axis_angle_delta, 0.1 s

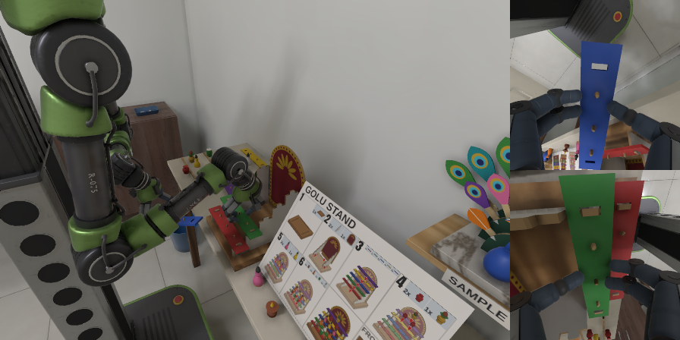R 382 -130 97, -11 17 -98, -99 -3 10, 28, tips 0 -23 128, 12 26 132, -12 19 128. L 158 24 55, 13 -30 -94, 80 60 -8, 32, tips 0 24 129, 12 -25 131, -12 -24 131. Base. Camera 109 -738 666, 40 76 -51, 88 -47 -1

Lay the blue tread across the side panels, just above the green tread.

right position: -0.1 -0.1 -0.8; rotation: -0.27 0.30 0.92 0.2; gripper: 1.3; thumb: 0.0 0.6 -0.2; index: 0.0 -1.0 -0.4; middle: 0.0 0.0 0.0
left position: 0.0 0.0 0.0; gripper: 1.7; thumb: 0.0 -0.7 -0.3; index: 0.0 0.5 -0.1; middle: 0.0 0.5 -0.1
